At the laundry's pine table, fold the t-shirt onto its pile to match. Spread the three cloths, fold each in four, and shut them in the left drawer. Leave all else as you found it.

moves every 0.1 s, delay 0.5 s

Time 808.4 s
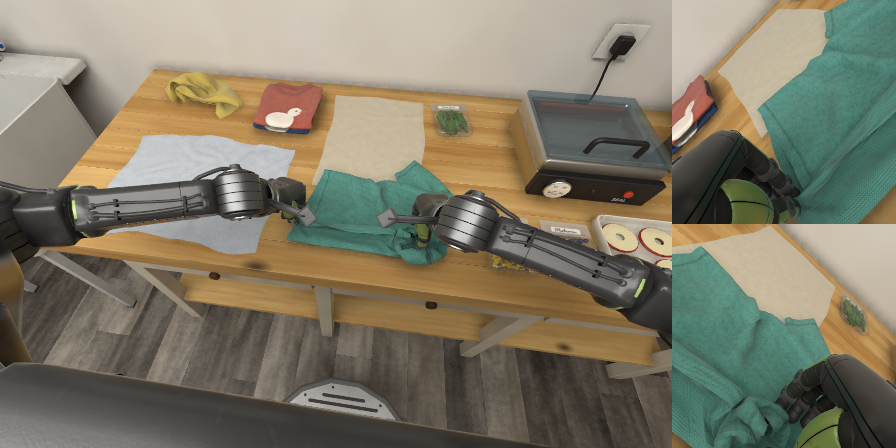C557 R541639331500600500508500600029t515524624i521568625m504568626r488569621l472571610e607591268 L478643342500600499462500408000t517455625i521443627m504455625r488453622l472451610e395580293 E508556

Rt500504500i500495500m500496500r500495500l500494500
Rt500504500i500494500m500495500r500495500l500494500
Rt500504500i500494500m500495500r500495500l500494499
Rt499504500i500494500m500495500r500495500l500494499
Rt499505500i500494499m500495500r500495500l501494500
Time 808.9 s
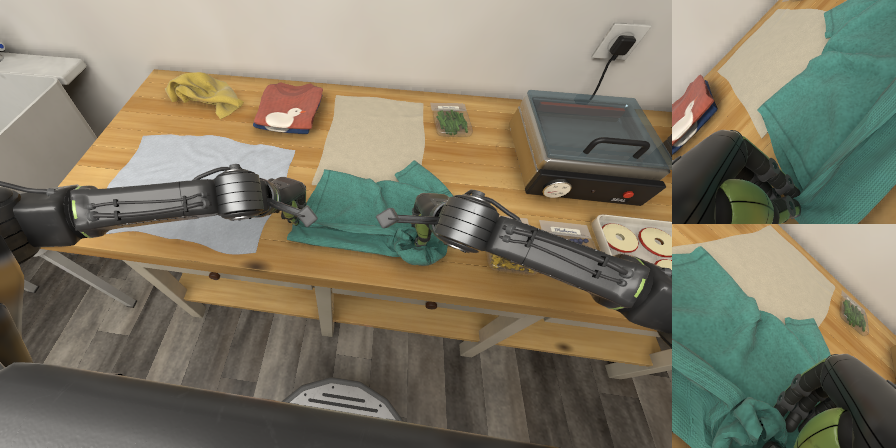C557 R541639331500600500508500600016t515529624i521561626m504558625r488561622l472563610e607591268 L478643342500600499462500408000t517455625i521443627m504455625r488453622l472451610e395580293 E508556

Rt500505500i500494498m500495500r500495500
Rt500506500r500495500
Rt500507500
Ri499498499
Rt502520492i498490496m501495497
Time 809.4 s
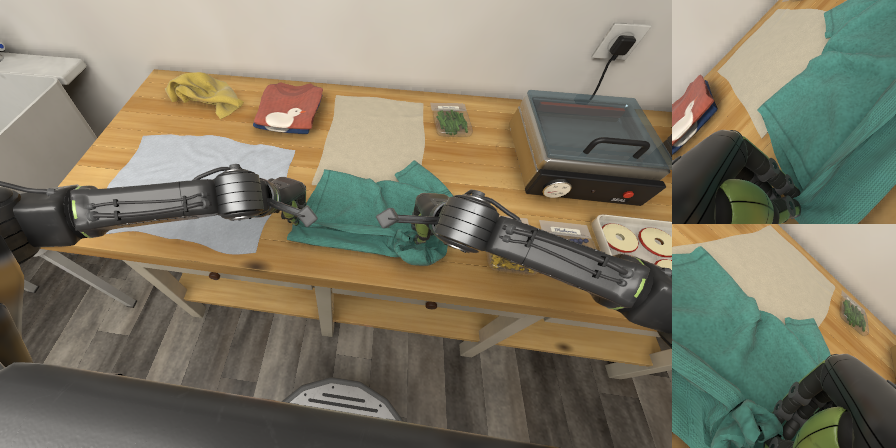C557 R541639331500600500508500600002t515535624i521553626m504551625r488553622l472553609e607591268 L478643342500600499462500408000t517455625i521443627m504455625r488453622l472451610e395580293 E508556

Rt505535482i497480491m501491494
Rt507544472i497473486m502488492
Rt507541474m501491494
Rm501492495
hold
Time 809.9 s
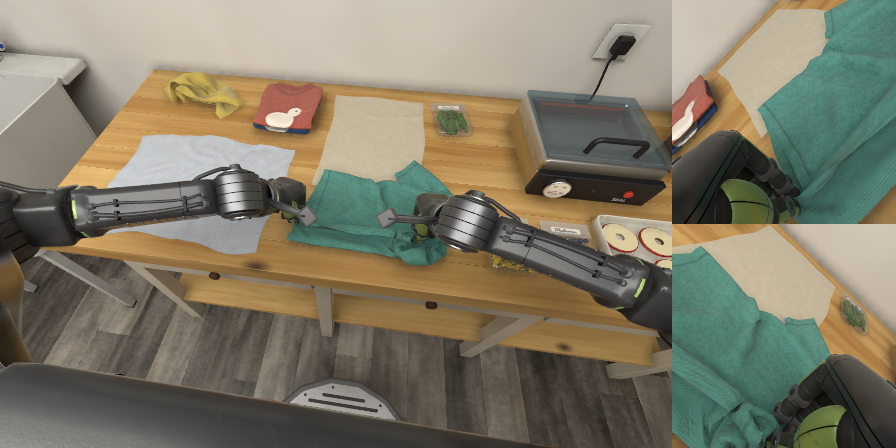C557 R541639331500600500508500600000t515538626i522552626m504547626r488547622l473549609e607591268 L478643342500600499462500408000t517455625i521443627m504455625r488453622l472451610e395580293 E508556

hold
R500498500
R501496500500501500500
R502492502500502500500
R502490503500502500500
R503490505500502500500
R503491506500503499500
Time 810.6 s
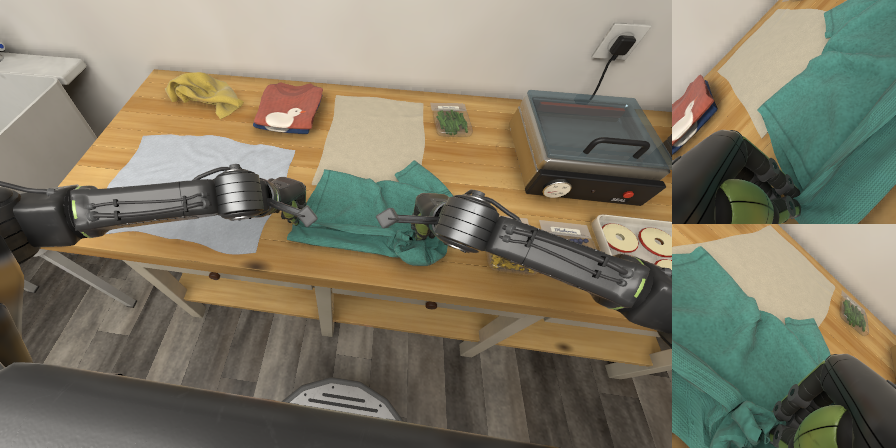C557 R541639331500600500508500600000t515543624i522554627m505543623r488547622l473549609e607591268 L478643342500600499462500408000t517455625i521443627m504455625r488453622l472451610e395580293 E508556

R504493508500504499500
R504496509500504500500
R505498510501504500500
R505499510501504500500
R505499510500504500500e495496508
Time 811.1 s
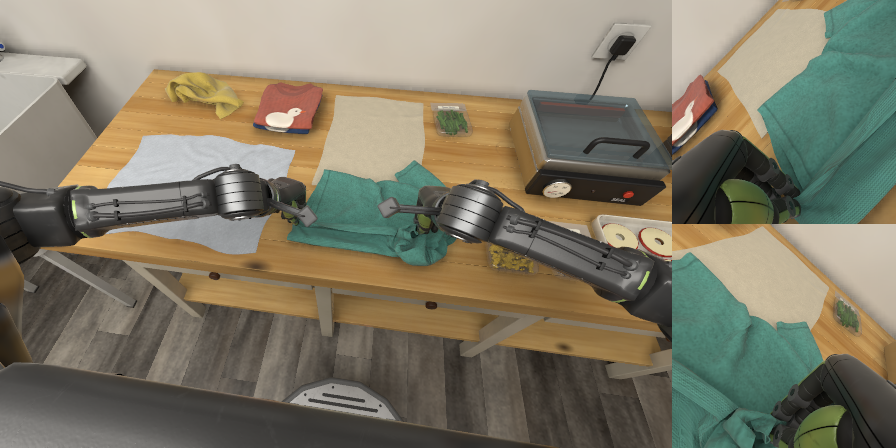C557 R542635333500600500511500599000t515543624i522554627m505543623r488547622l473549609e607590270 L478643342500600499462500408000t517455625i521443627m504455625r488453622l472451610e395580293 E508556

R504499509500503500500
R503499506500502500500
R502500504
R501500501501501500500
hold
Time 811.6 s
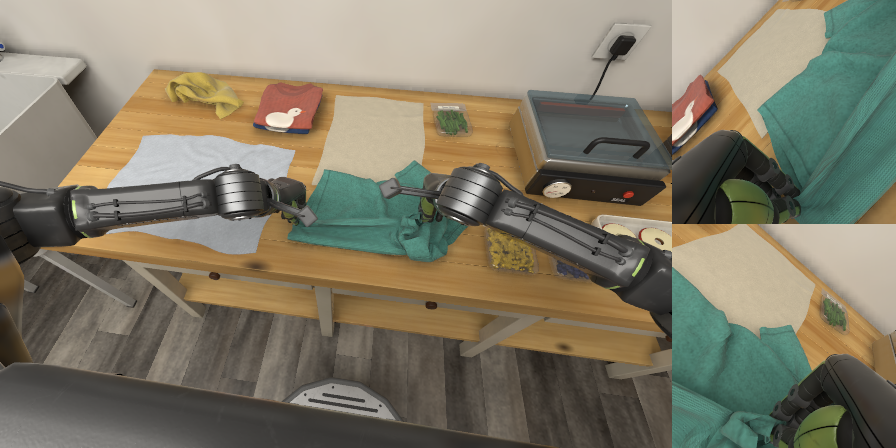C557 R544633339500600500518500598000t515543624i522554627m505543623r488547622l473549609e606589272 L478643342500600499462500408000t517455625i521443627m504455625r488453622l472451610e395580293 E508556

hold
hold
hold
hold
R501499498
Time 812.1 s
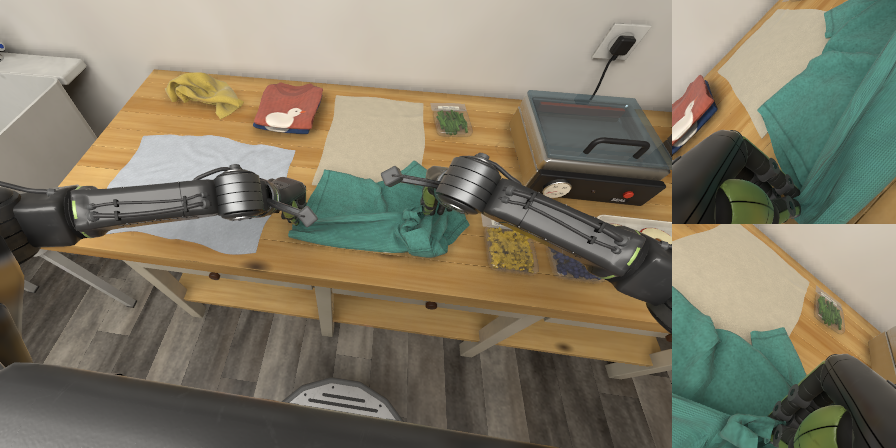C557 R546633343500600500521500598000t515543624i522554627m505543623r488547622l473549609e605588273 L478643342500600499462500408000t517455625i521443627m504455625r488453622l472451610e395580293 E508556

R502499497
R503499495
R503499494
R504498493
R505498492
R505498491
R505498491
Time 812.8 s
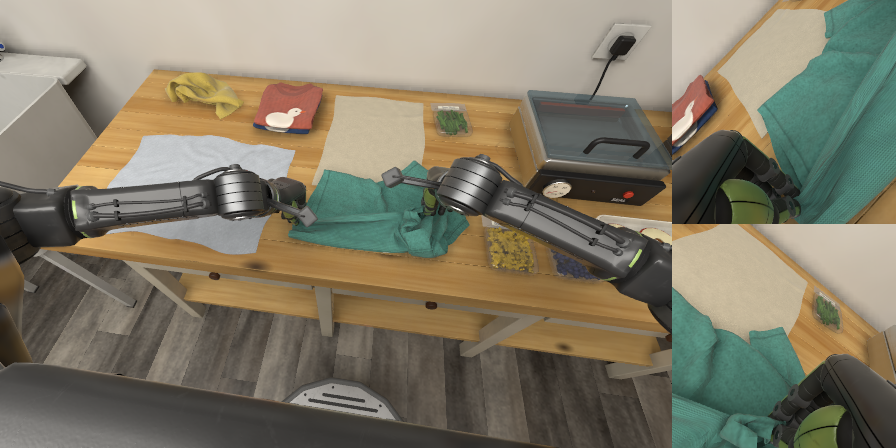C557 R546633342500600500522500598000t515543624i522554627m505543623r488547622l473549609e605588273 L478643342500600499462500408000t517455625i521443627m504455625r488453622l472451610e395580293 E508556

R505498492
R505498492
R505498493
R504498494
R503499495
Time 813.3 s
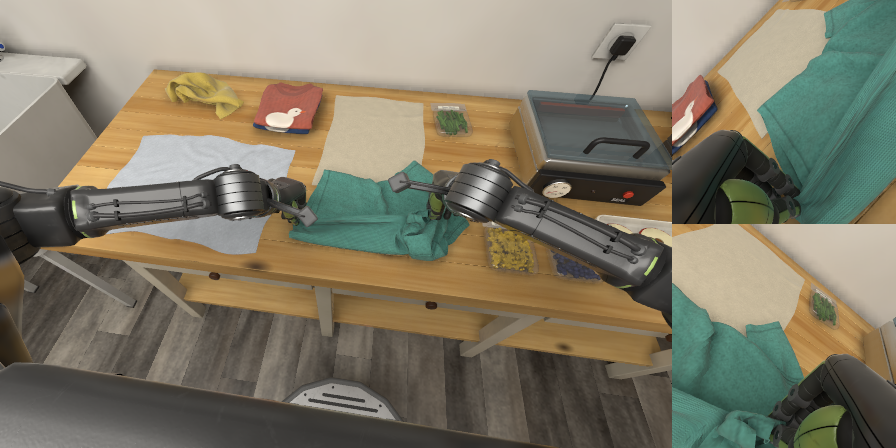C557 R548632339500600501522499598000t515543624i522554627m505543623r488547622l473549609e608588271 L478643342500600499462500408000t517455625i521443627m504455625r488453622l472451610e395580293 E508556

R502499496
hold
hold
hold
R502500498
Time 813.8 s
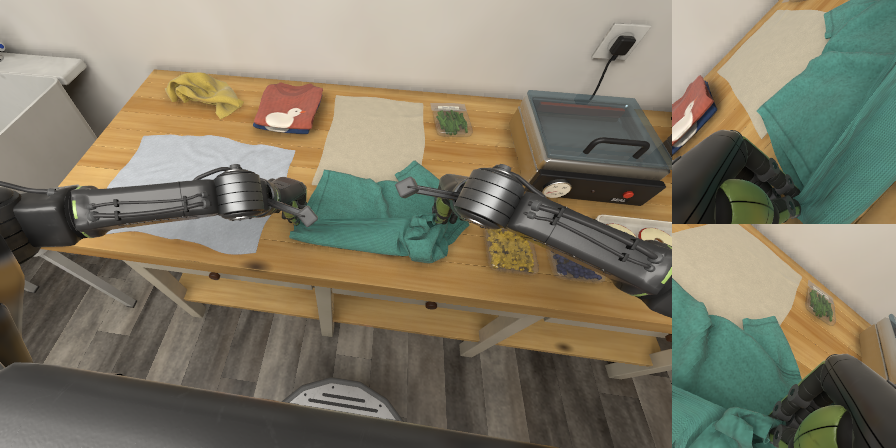C557 R550631336500600500522500598000t515543624i522554627m505543623r488547622l473549609e610587268 L478643342500600499461500408000t517455625i521443627m504455625r488453622l472451610e395580293 E508556

R503499498
R504499498
R505499498
R506499497
R506499496
R506499496
R506499497
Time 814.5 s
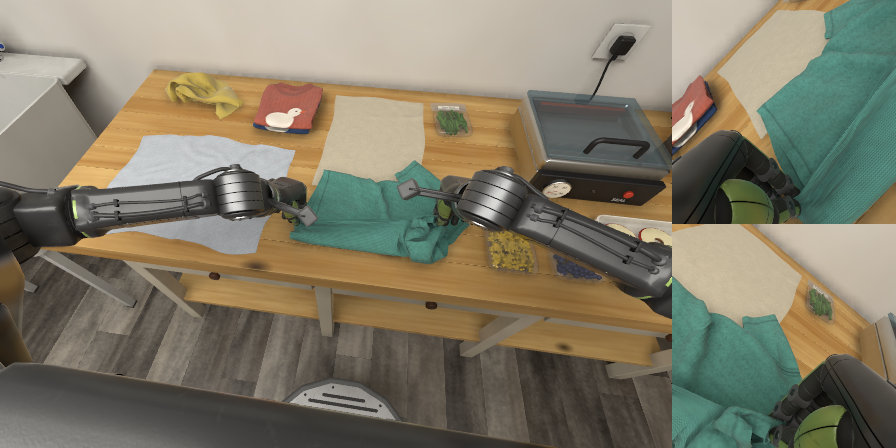C557 R551631335500600500522500598000t515543624i522554627m505543623r488547622l473549609e611587267 L478643342500600499461500408000t517455625i521443627m504455625r488453622l472451610e395580293 E508556

R506499497
R505499497
R504499497
R504499498
hold
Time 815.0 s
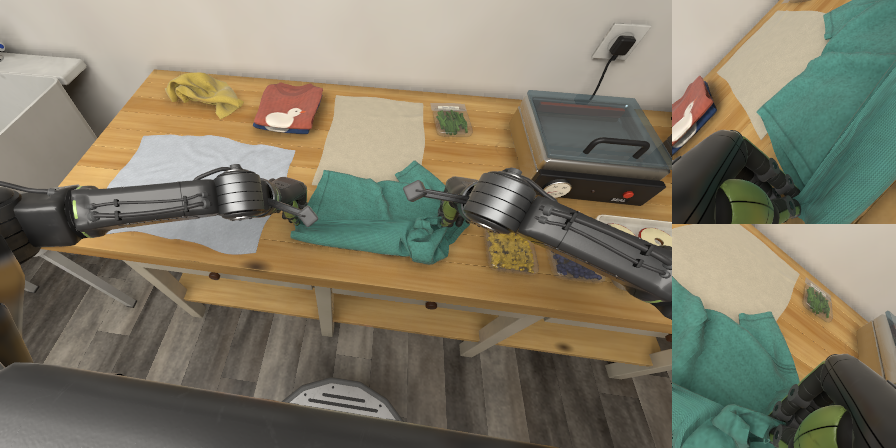C557 R553631334500600500521500598000t515543624i522554627m505543623r488547622l473549609e613586266 L479643342501600499461500408000t517455625i521443627m504455625r488453622l472451610e395580293 E508556

hold
hold
hold
R503500498
R504500498
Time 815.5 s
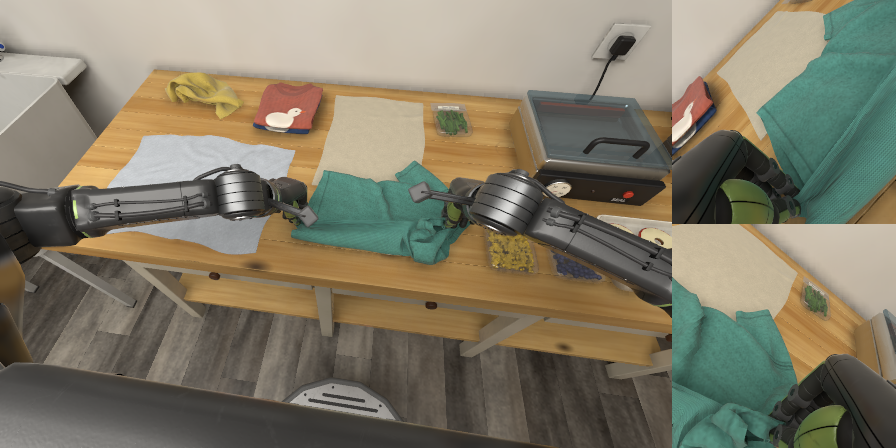C557 R554630333500600500521500598000t515543624i522554627m505543623r488547622l473549609e614586264 L479643342501600499461500408000t517455624i522443627m504455625r488453622l472451610e396580293 E508556

R505499498
R506499497 L497501499
R507499497
R507499497
R507498497
R508498496
R508499496
R508499497
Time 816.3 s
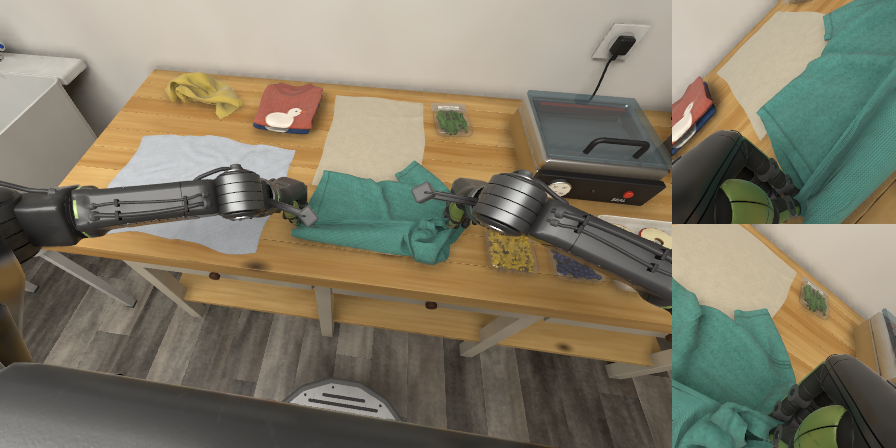C557 R555630333500600500521500598000t515543624i522554627m505543623r488547622l473549609e615585263 L479643342501600499461500408000t517455624i522443627m504455625r488453622l472451610e396580293 E508556

R508498497
R508498497
R507499498
hold
R506499499
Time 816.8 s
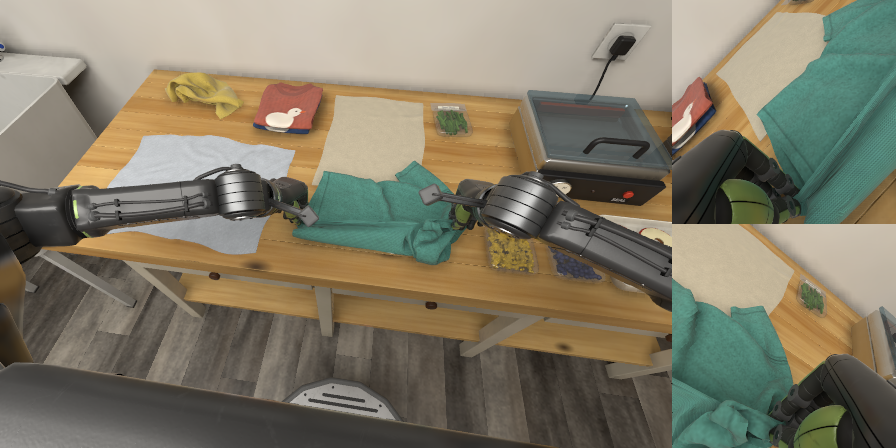C557 R557629331499600500521500598000t515544624i522554627m505543623r488547622l473549609e616584262 L479643342501600499461500408000t517454624i522443627m504455625r488453622l472451610e396580293 E508556

hold
hold
hold
hold
R502500499
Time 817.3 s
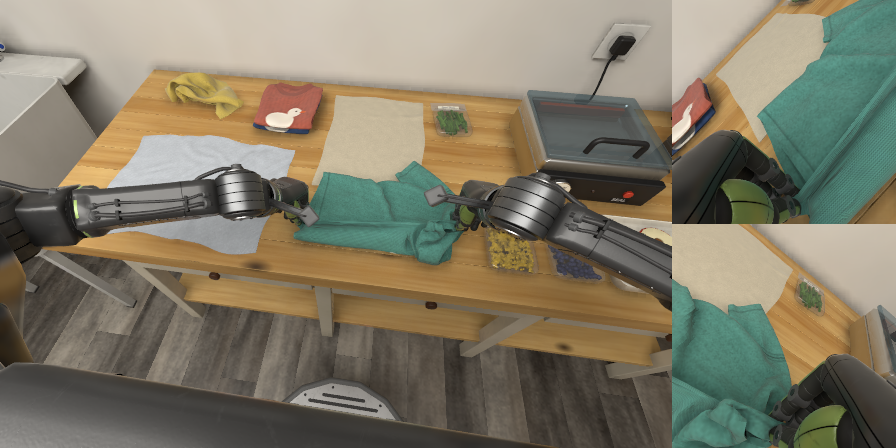C557 R558629331499600500521500598000t515544624i522554627m505543623r488547622l473549609e617584260 L480642342501600499461500408000t517454624i522443627m504455625r488453622l472451610e396580293 E508556

R500501500
R497502500 L493502500
R494503500
R491505501e491503512 L493502500
R490506501
R491507501 L495502500
R492508500 L496501500
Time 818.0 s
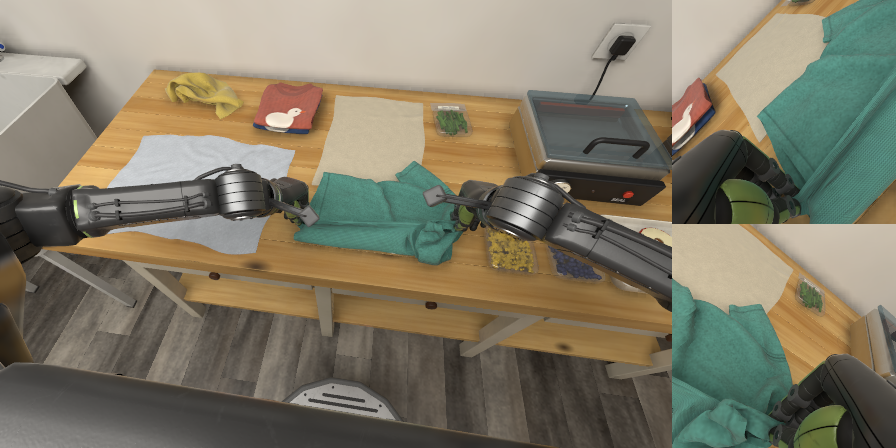C557 R558629331499600500521500598000t515544624i522554627m505543623r488547622l473549609e617584261 L480642342501600499461500408000t517454624i522443627m504455625r488453622l472451610e396580293 E508556

R493509500 L496501499
R494510500
R495511500 L497501499
R495512500 L498501500
R496513500 L498501500
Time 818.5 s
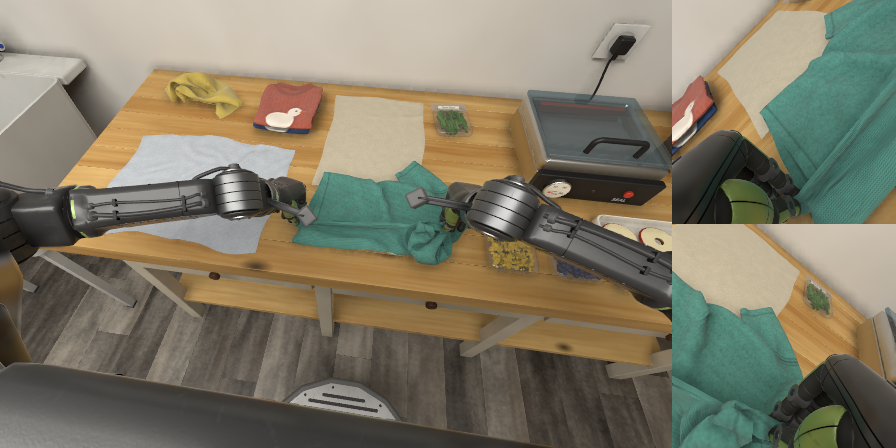C557 R552632332500600500522500598000t515544624i522554627m505543623r488547622l473549609e613587265 L478643342501600499461500408000t517454624i522443627m504455625r488453622l472451610e395580293 E508556

R498512499
R499509499
R499506499
L499501499
hold
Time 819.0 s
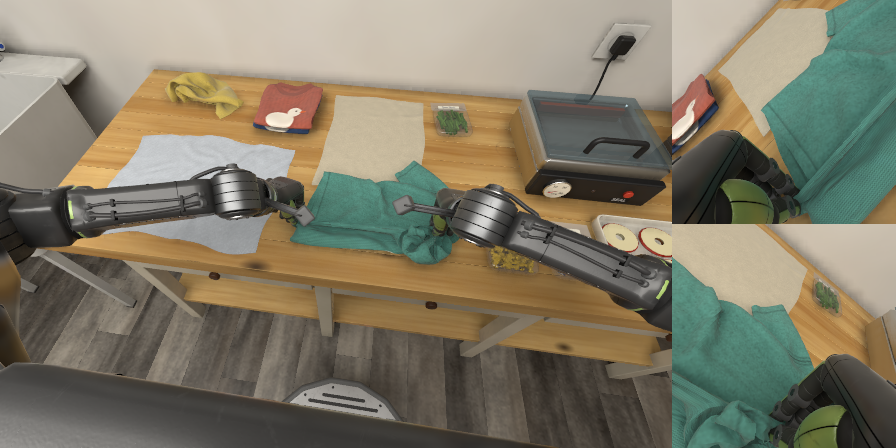C557 R549637332500600500522500598000t515544624i522554627m505543623r488547622l473549609e610590266 L477643342500600499462500408000t517454624i522443627m504455625r488453622l472451610e395580293 E508556

hold
hold
Rt506536478i496474487m500494496r500502500l499502500 Lt504462477i497528487m501509495r500499500l500499500
Rt503518491i498489495m499506501r499508500l498508501 Lt501481489i499513494m500498498r499492500l499493500
Rt500492500i499507499m499519502r499518501l498515501 Lt499507499i499497498m500487501r500486501l499484500
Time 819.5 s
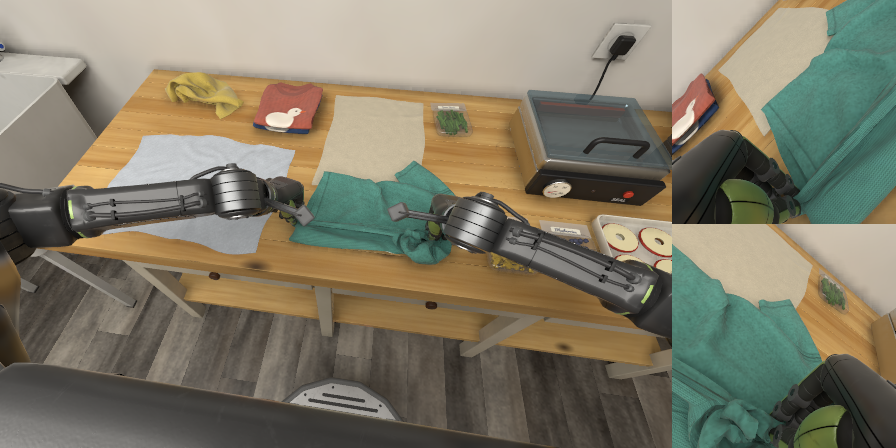C557 R548641332500600500522500598000t515544624i522554627m505543623r488547622l473549609e609592266 L477643343500600499462500408000t517454624i521443627m504455625r488453622l472451610e395580293 E508556

Rt500480502i499515499m499523504r500520500l500522500 Lt498519500i499488500m500484501r500485500l500482500
Rt500477502i499516499m500516502l501515499 Lt497522501i498491499m500484501r501491499l501489500
Rt500485500i499511499m500510500l502507499 Lt498515501i499494499m500487500r500492499l501494500
Rt500496499i499503499 Lt499504500i500499499m500494500r500495500
Ri500499500r500501500
Lt500499500i500501500
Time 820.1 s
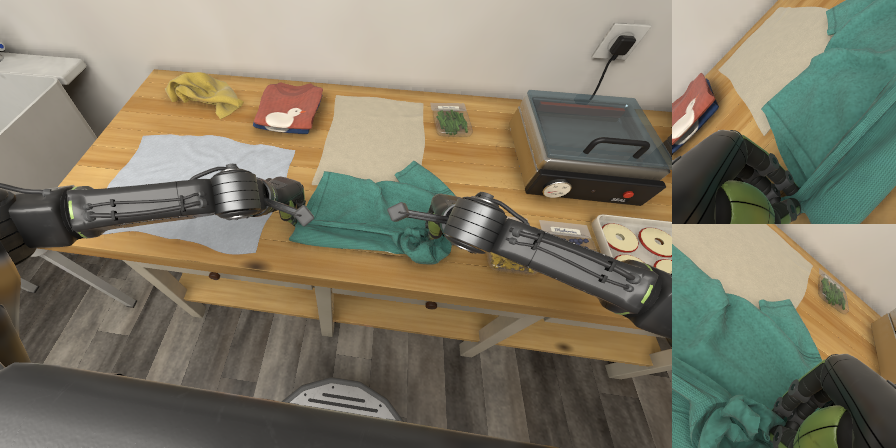C557 R548641332500600500522500598000t515541623i522558626m504554624r487559622l471560610e609592266 L477643343500600499462499408000t517456623i522440626m504447625r487443622l471440610e395580293 E508556

Ri500502501r500498500l500498500
Rt500506500i500499500m500498500r500496500l500496500
Rt501511498i500496499m500497499r500496500
Rt501512498i500494499m500496499r500497500l500497500
R500499499t500505499i500497499r500497500l500497500 L500499499
R500494498500499500500t499499500 L499496499
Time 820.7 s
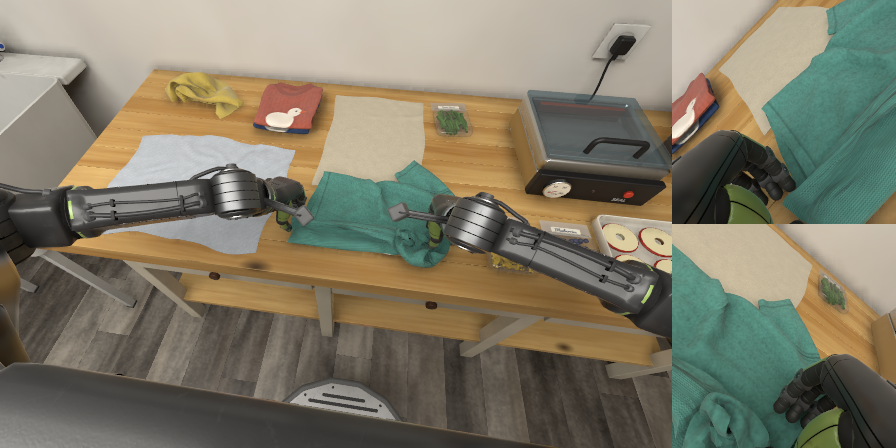C557 R548641332500600500522500598031t515524624i521570625m504569625r487569622l473571609e609592266 L477643343500600499462499408026t515474624i521433625m504433625r488433622l472431610e395580292 E508556

R501487498500498500500t499497501i500501500r500497500l500497500 L497491499501501500500
R503478499500496500500t499490502i500504501m500504501r500504500l500504500 L496486498501502500500
R504473499500495500500r500507500l500507500 L495483498500502500500
R505473500500494500500e507483504 L493482500500503500500
R507475500500491500500 L492481501500504500500
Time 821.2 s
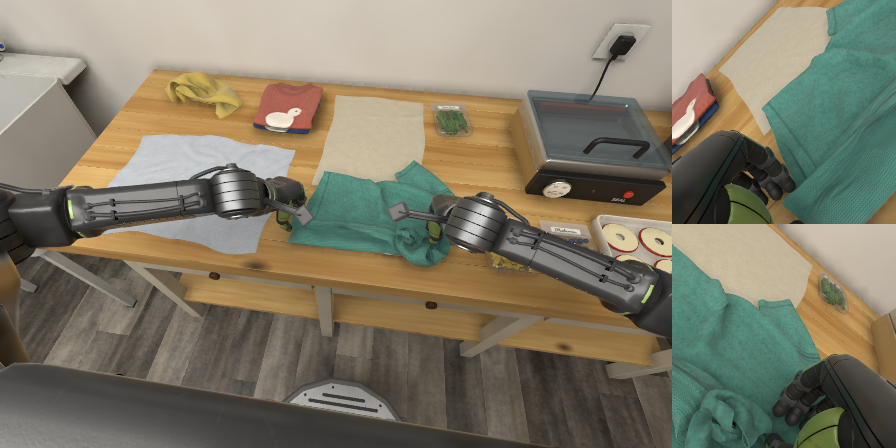C557 R548641332500600500522500598015t516535622i521565624m504565624r487564622l472566609e609592266 L477643343500600499462499408026t515474624i521434625m504433625r488433622l472431610e395580293 E508556

R509479500500486500500 L492482502500506500500
R511482501500482500500 L492483503500508500500
R513483502499481500500 L492484505500509500500e497485502
R515484503499481500500 L492484508500509500500
R517485504500481500500 L492484510500508500500
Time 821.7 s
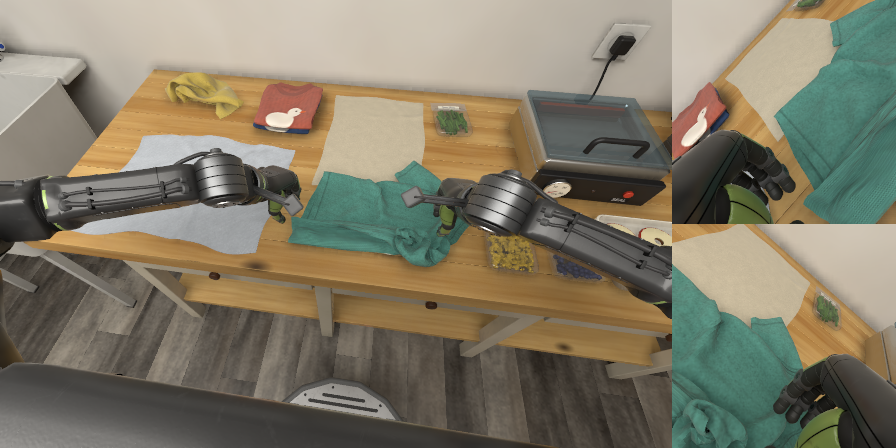C557 R550629333500600500513500599029t515525624i521569625m504569625r487569622l472571609e613586266 L474635343500600500458500409026t515474624i521434625m504433625r488433622l472431610e391576291 E508556

R520487504500481500500 L492486511500508500500
R521489504500481500500 L492487512500509500500
R523490505500481501500 L491487515500509500500
R525492506500481501500 L491488516500508500500
R526493507500481500500 L491490517501508500500
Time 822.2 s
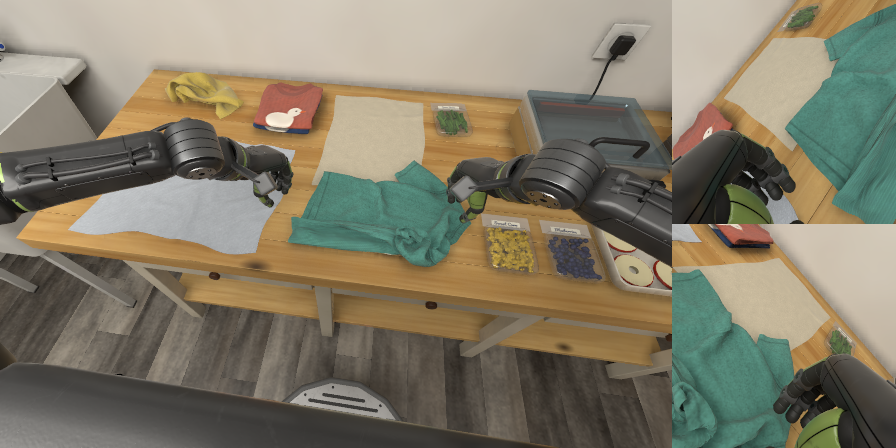C557 R557619334500600500480500598030t515525624i521569625m504569625r487570622l472572609e621576260 L470626347500600500445500417026t515474624i521434625m504433625r488433622l472431610e387568290 E508556

R524496506500483500500 L492492516501508500500
R520498504500487500500 L494494513500506500500
R514499502500491500500 L496496508500504500500
R508500501500494500500 L497498504500503500500
R503500499 L498499501
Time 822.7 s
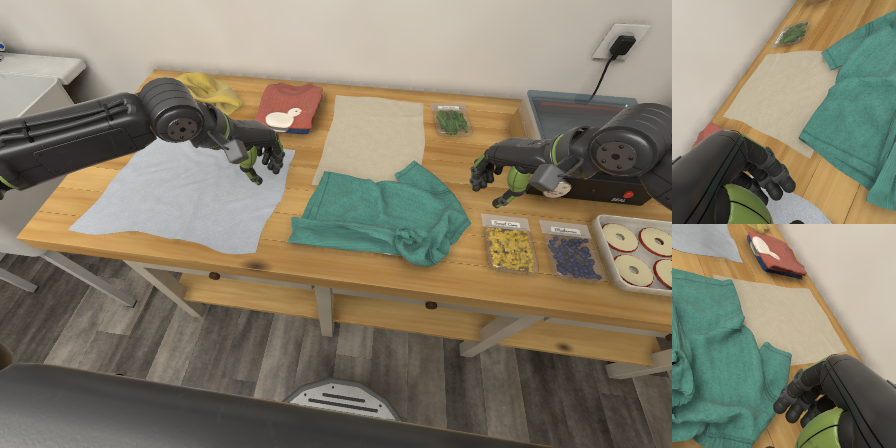C557 R571613339500600500445500583030t515525624i521569625m504569625r487570622l472572609e626569253 L464619356500600500431500427026t515474624i521434625m504433625r488433622l472431610e386563290 E508556

hold
hold
R500500499
R499500498t500506500i500496500m500495500r500495500l500495500
R495500496
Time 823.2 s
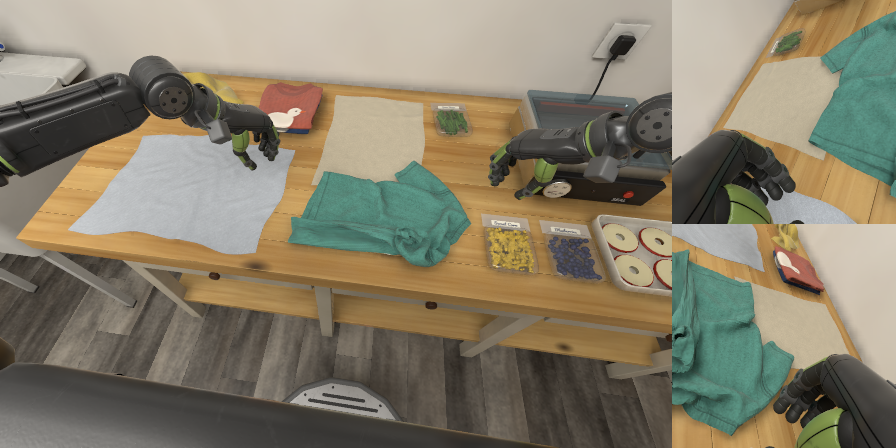C557 R578613341499600500433500574030t515525624i521569625m504569625r487570622l472572609e626569253 L462617361500600500426500433026t515474624i521434625m504433625r488433622l472431610e387563291 E508556

R490501494500501500500i500496500m500495500r500495500l500495500
R485502491500503500500t500504500i500496500m500495500r500495500l500494500
R481503488501504500500t500504500i500496500m500495500r500495500l500494500
R477504486501505499500t500504500i500496500m500495500r500495500l500494500e497502506
R476505486500505500500t500504500i500496500m500495500r500495500l500496500e496502508
R476506487500505500500t500504500i500496500e495504510
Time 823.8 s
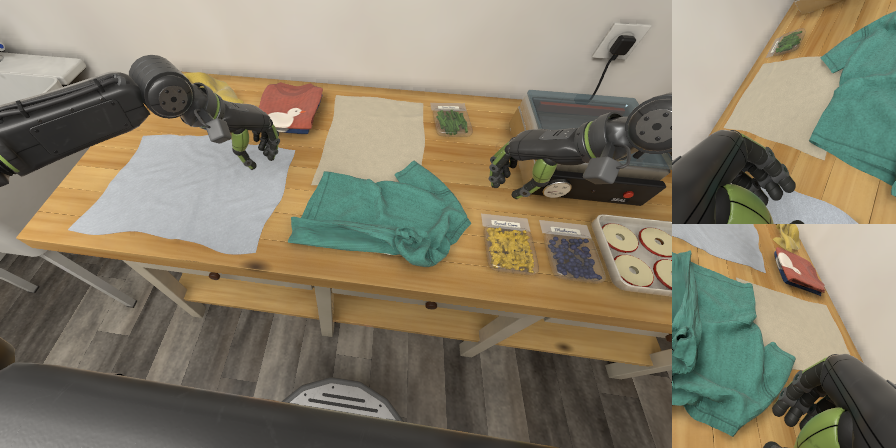C557 R577613340500600500433500574021t515530624i521566625m504564625r487565622l472567610e626569253 L462617361500600500426500433026t515474624i521434625m504433625r488433622l472431610e387563291 E508556

R477509487500506500500i500496500
R477510488500506500500t501506498i500497499m500498499
R477510488500505500500t500501500i500498500m499500500
R478511489500505500500m500501500
R479511490500505500500
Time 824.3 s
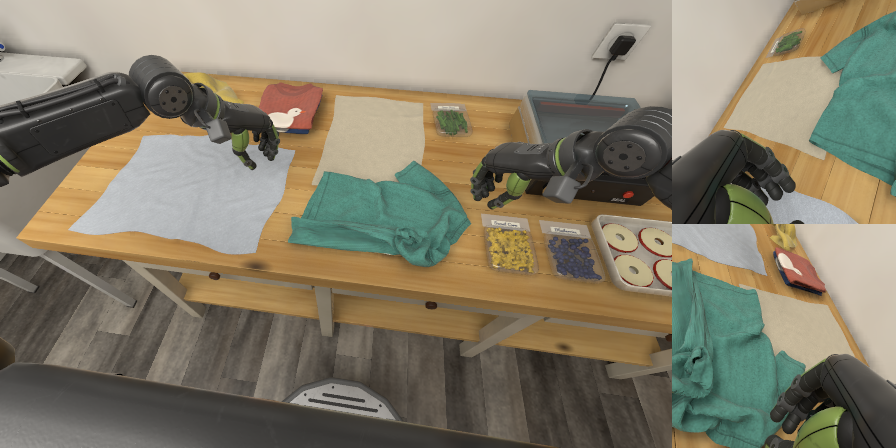C557 R566615334500600500439500579008t515535624i521560625m504557625r487558622l472559610e627569252 L462617361500600500426500433026t515474624i521434625m504433625r488433622l472431610e388563291 E508556

R479512490500505500500
R479513490500505500500
R479515489500504500500
R480517490500504500500
R482520492500504500500
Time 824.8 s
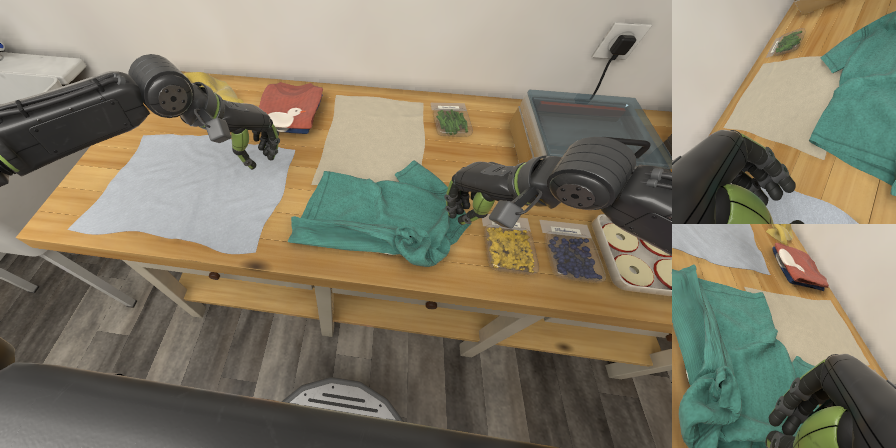C557 R554620329500600500447500585003t515538624i521556625m504556625r487557622l472559610e625572255 L462616361500600500426500433026t515474624i521434625m504433625r488433622l472431610e388563291 E508556

R485522494500503500500
R490523498501502500500
R495523501
R497522502
R498518503
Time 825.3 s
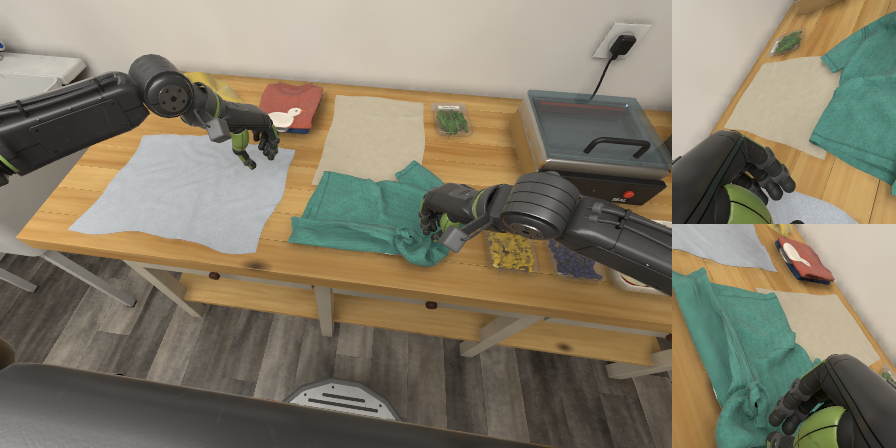C557 R542629324500600500455500590003t515538624i521556625m504556625r487557622l472559610e619581260 L462616361500600500426500433026t515474624i521434625m504433625r488433622l472431610e388563291 E508556

R500513502
R501509501
hold
hold
hold
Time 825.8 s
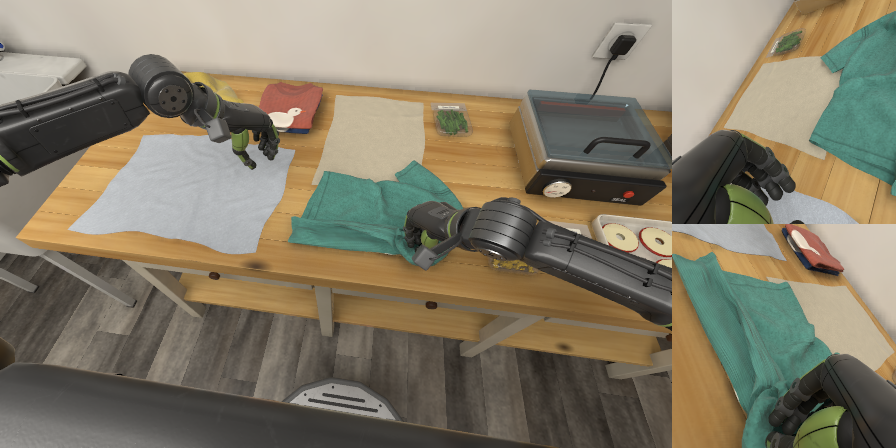C557 R539640324500600500457500590003t515538624i521556625m504556625r487557622l472559610e616587261 L462616361500600500426500433026t515474624i521434625m504433625r488433622l472431610e388563291 E508556

Rt500490500i500510500m500509500r500510500l500509500
Rt500478500i500520500m500521500r500519500l501516500
Rt500468500i500528501m500526501r500525500l500527500
R500500499t500474500i500526500m500526500r500526500l500523499
Rt500482499l501514498
Rt500493499l501507498
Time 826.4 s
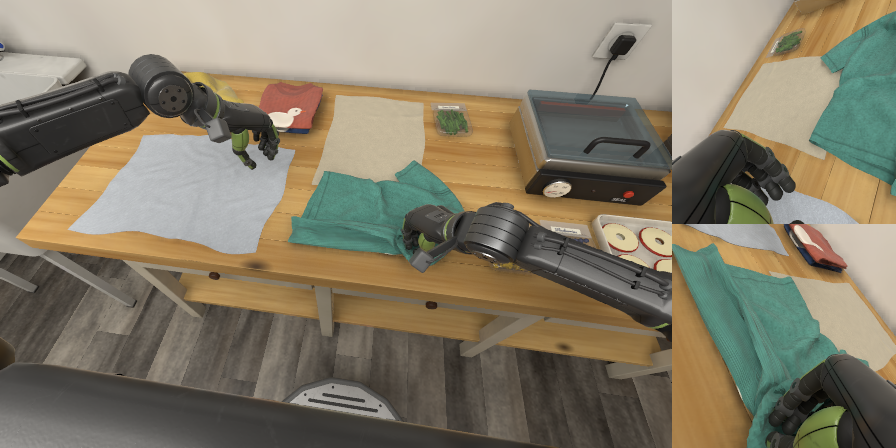C557 R539643325500600500457500590003t515538624i521556625m504556625r487557622l472559610e615589260 L462616361500600500426500433026t515474624i521434625m504433625r488433622l472431610e388563291 E508556

Rt500498500l500504499
hold
Rl500501500
R499500500
R499500501
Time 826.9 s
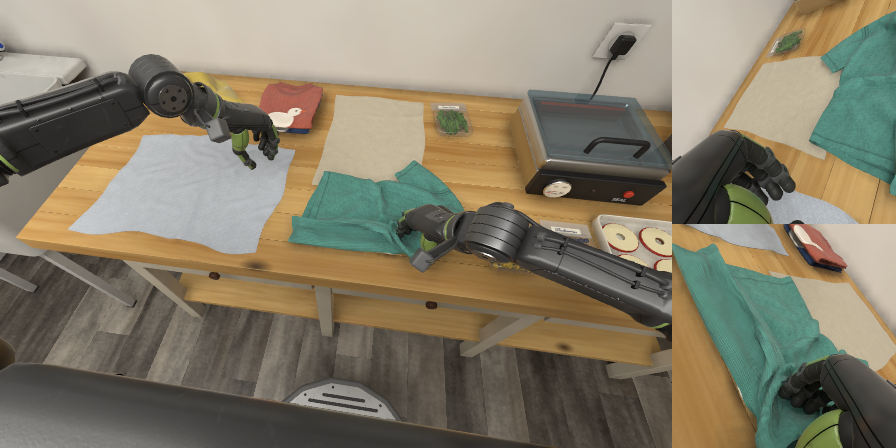C557 R539643325500600500457500590073t515502624i521590626m504591625r487591622l473590609e615589260 L462616361500600500426500433026t515474624i521434625m504433625r488433622l472431610e388563291 E508556

R499500502
R499500502
R498500501
R498500501
R499501501
R499501502
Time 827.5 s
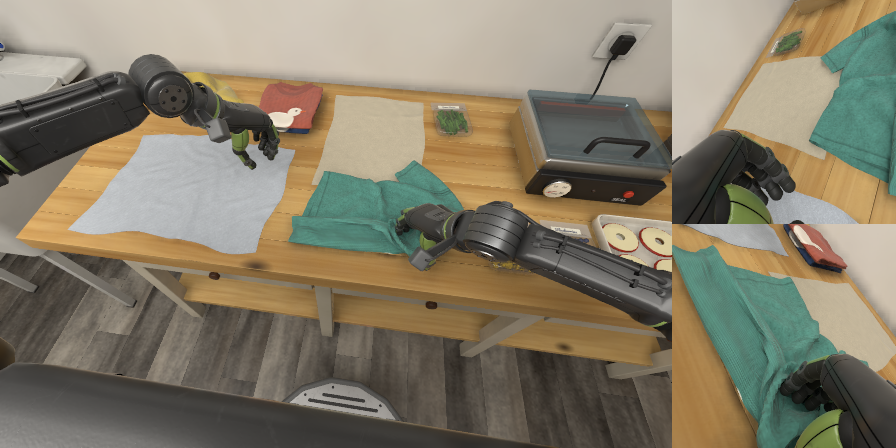C557 R539643326500600500457500590075t515501625i521591625m504592625r487592622l472593608e614589261 L462616361500600500426500433026t515474624i521434625m504433625r488433622l472431610e388563291 E508556

R499500502
R498500501
R498500501
R498500501
R499500502
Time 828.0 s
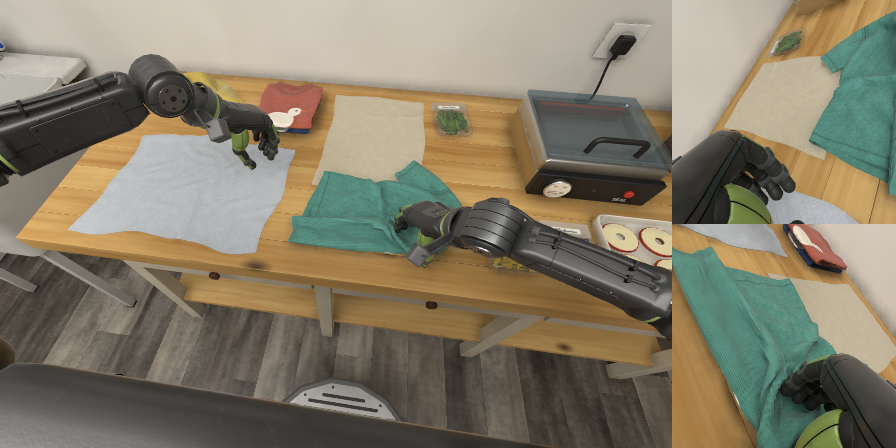C557 R538643327500600500457500590075t515501625i521591625m504592625r487592622l472594608e613589262 L462616361500600500426500433026t515474624i521434625m504433625r488433622l472431610e388563291 E508556

R499500502e496497508
R499500501
R499500501
R499501501
R498500502
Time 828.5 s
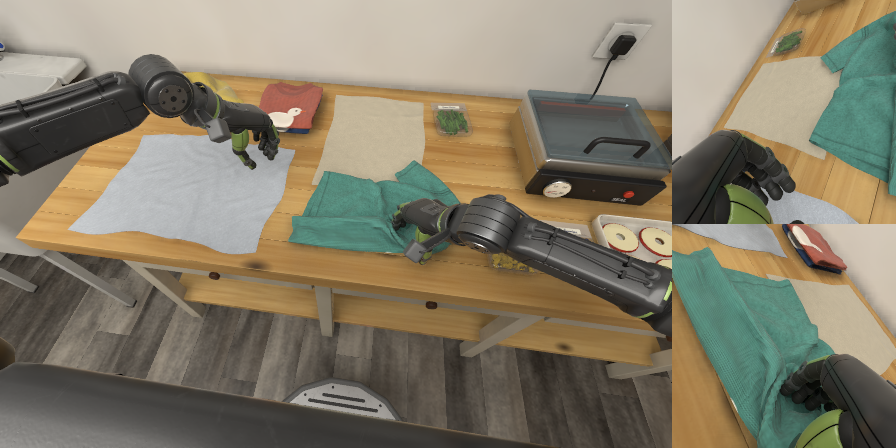C557 R537643329500600500457500590075t515501625i521591625m504592625r487592622l472594608e612589263 L462616361500600500426500433026t515474624i521434625m504433625r488433622l472431610e388563291 E508556

R498500501
R498500501
R499500501
R499500502
R499500502
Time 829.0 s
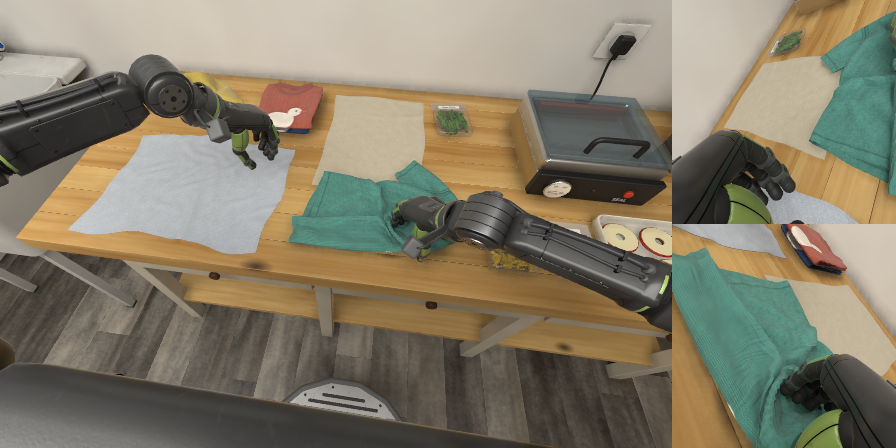C557 R536643331500600500457500590075t515501625i521591625m504592625r487592622l472594608e612589265 L462617361500600500426500433026t515474624i521434625m504433625r488433622l472431610e388563291 E508556

R499500502
R499500501
R499500501
hold
hold
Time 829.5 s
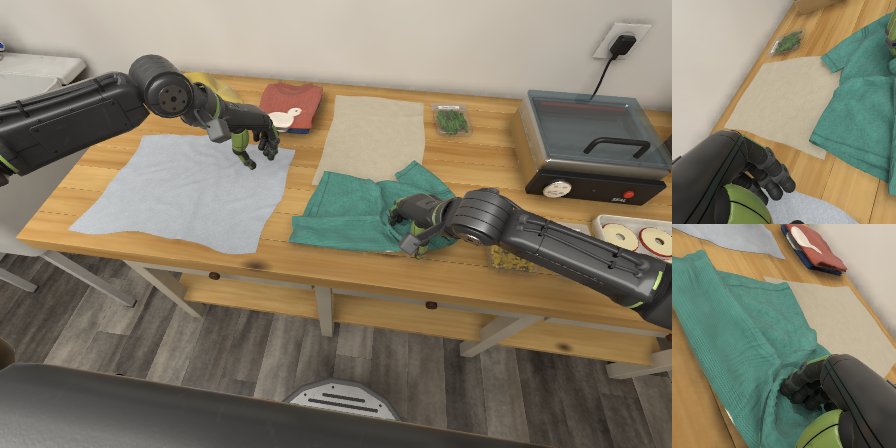C557 R536643332500600500457500590075t515501625i521591625m504592625r487592622l472594608e611589266 L462617361500600500426500433026t515474624i521434625m504433625r488433622l472431610e388563291 E508556

hold
hold
hold
R499495498
R498489499
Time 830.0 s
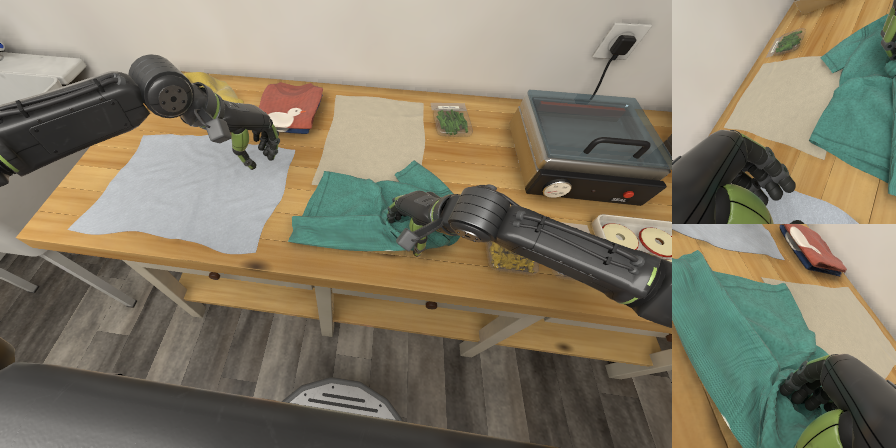C557 R535643334500600500457500590075t515501625i521591625m504592625r487592622l472594608e610589267 L462617361500600500426500433026t515474624i521434625m504433625r488433622l472431610e388563291 E508556

R498480500
R497474500
R499471501500499500500
R500472500499498500500
R504475500500495500500
R509478500500493500500
R516480499500491500500
R521480498500491500500
